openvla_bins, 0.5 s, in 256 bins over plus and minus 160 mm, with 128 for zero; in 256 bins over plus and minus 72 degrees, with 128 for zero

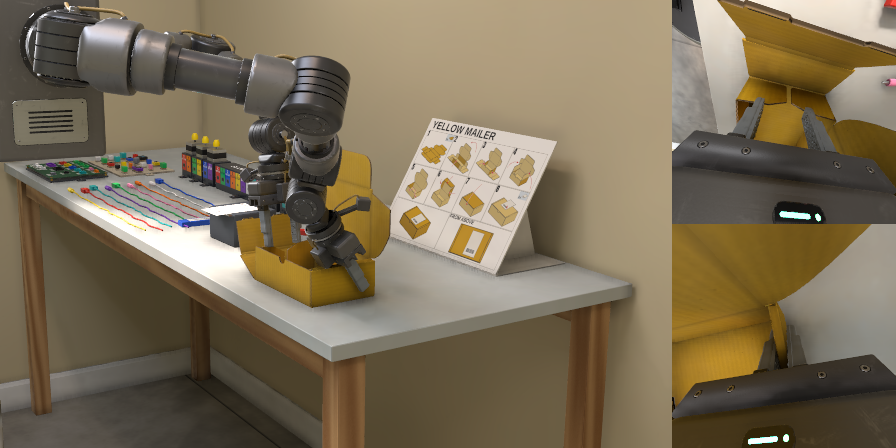R 43 110 1978, 46 75 47, 54 18 -82, 10. L -107 30 2117, 10 99 9, 83 -13 54, 54. Base. Camera 595, 1 -97 -23

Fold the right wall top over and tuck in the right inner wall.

127 137 130 128 128 128 22 128 128 128 128 128 128 124 128 128 128
